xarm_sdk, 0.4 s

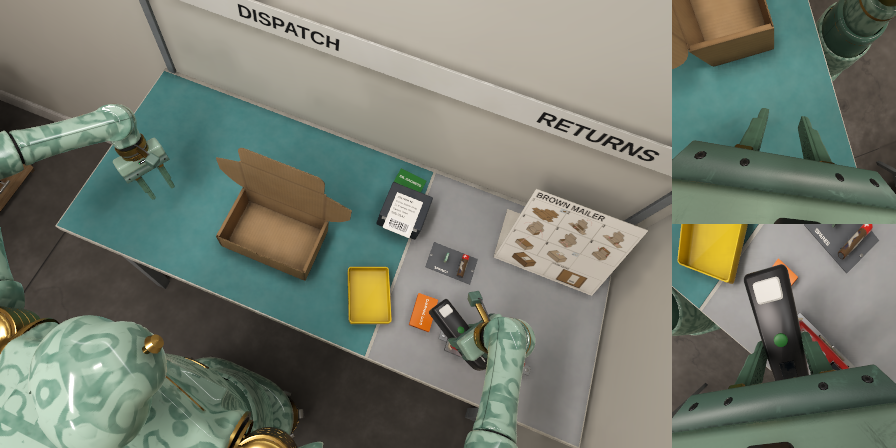R 449 -532 137, 11 17 -98, 84 -54 0, 47. L 485 288 154, -19 -34 -92, -87 49 0, 42. Base. Camera 156 -278 1235, 36 11 -93, 39 -92 5
right.set_servo_cartesian([448.5, -531.8, 137.4, 179.9, -12.0, 57.1])
right.set_gripper_position(363)
left.set_servo_cartesian([484.6, 287.8, 154.3, -179.9, -23.1, -119.5])
left.set_gripper_position(328)
base.move(0.0, 0.0, 0.0)

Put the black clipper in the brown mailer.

right.set_servo_cartesian([456.4, -431.7, 140.5, 180.4, -12.3, 63.3])
right.set_gripper_position(321)
left.set_servo_cartesian([484.6, 287.7, 154.3, -179.9, -23.1, -119.5])
base.move(0.1, -0.2, 0.0)
